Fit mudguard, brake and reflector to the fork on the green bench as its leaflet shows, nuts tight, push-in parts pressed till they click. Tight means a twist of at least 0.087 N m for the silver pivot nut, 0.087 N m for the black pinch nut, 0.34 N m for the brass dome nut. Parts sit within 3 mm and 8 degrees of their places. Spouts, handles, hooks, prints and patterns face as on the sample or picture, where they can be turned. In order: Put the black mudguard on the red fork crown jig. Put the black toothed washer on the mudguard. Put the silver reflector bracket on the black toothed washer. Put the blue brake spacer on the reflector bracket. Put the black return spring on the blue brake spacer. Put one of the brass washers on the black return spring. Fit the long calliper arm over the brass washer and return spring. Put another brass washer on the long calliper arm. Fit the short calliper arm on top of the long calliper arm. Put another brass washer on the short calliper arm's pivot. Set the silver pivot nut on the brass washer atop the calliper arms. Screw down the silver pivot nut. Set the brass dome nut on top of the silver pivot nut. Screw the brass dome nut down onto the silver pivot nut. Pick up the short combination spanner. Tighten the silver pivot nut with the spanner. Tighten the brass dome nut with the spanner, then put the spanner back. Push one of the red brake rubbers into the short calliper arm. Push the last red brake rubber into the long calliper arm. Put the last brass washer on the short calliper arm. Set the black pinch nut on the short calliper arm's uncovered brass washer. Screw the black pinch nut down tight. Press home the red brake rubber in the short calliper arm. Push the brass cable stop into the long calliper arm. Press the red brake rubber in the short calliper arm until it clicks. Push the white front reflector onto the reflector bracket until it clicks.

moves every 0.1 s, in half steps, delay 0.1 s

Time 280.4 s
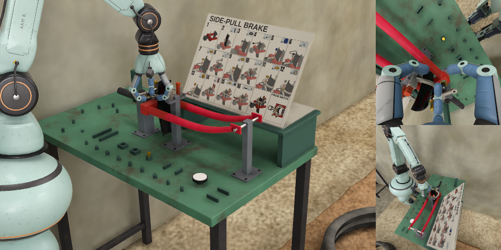C525 R466658632500600501410500543041t500472633i524514633m473515633e400544611

R473500527m501499500
R456500486m499502501
R482498479m499503501
R519500490
R532502493
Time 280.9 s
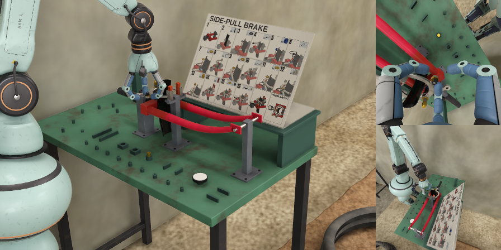C525 R462658635500600501410500543040t500472633i524514633m475516634e397543611

R524500485m501496499
R516500478m502494499
R509502482m505492498
R504504512m507492497
R501502543m506494497
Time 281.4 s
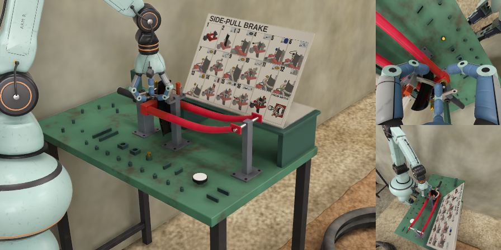C525 R466658632500600501410500543041t500472633i524514633m474515633e400544611

R500500540m502498499
Rm500501500
Rm499503501
Rm498502501
R494500498
